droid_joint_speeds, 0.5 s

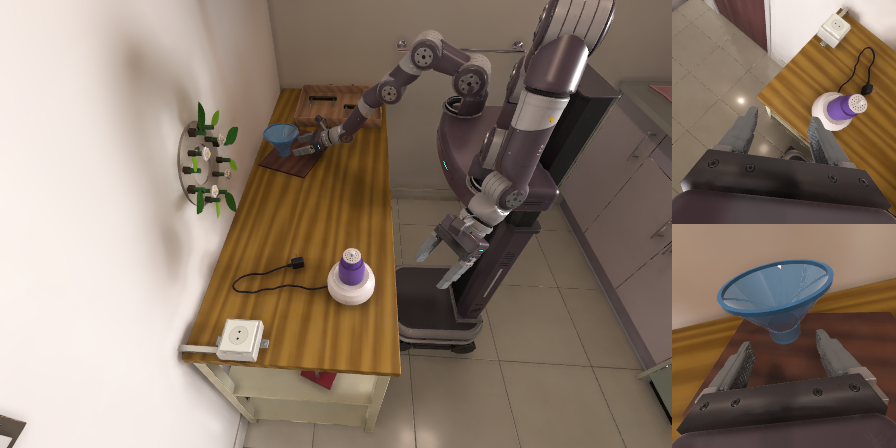R joints 19 69 64 17 161 39 10, 655 -342 52, 93 -10 -36, -11 -99 0, 86. L joints 69 -4 30 140 -55 -26 -161, 242 431 276, 50 30 -82, 50 -87 -1, 70. Torso joints 844. Base. Camera 427 853 897, 4 -66 -75, -100 -5 -1

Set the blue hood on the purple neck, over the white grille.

[0.00, 0.06, -0.05, -0.04, -0.01, -0.03, 0.01, 0.09, 0.00, 0.00, 0.00, 0.00, 0.00, 0.00, 0.00, 0.25, 0.000, 0.000, 0.000, 0.000]
